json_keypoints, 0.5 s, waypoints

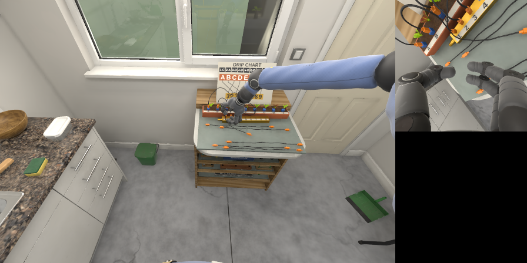R 945 -175 989, 33 24 -91, -67 -62 -41, 21, tips 0 -23 158, 15 21 160, -15 21 160. Base. Camera 138 -7 1711, 68 2 -73, 2 -100 0
{"arm": {"points": [905.3, -203.6, 1098.5, 958.8, -162.0, 997.4, 931.1, -187.8, 980.6], "thumb": [0.0, -22.8, 158.5], "index": [15.2, 21.2, 159.9], "middle": [-15.2, 21.1, 159.8]}, "base": [0.0, 0.0, 0.000]}

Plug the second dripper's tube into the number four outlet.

{"arm": {"points": [934.2, -207.9, 1110.4, 957.2, -205.8, 990.9, 915.7, -206.2, 990.1], "thumb": [0.0, -23.1, 158.4], "index": [15.2, 21.9, 159.9], "middle": [-15.2, 21.9, 159.8]}, "base": [-0.1, -0.2, -0.001]}
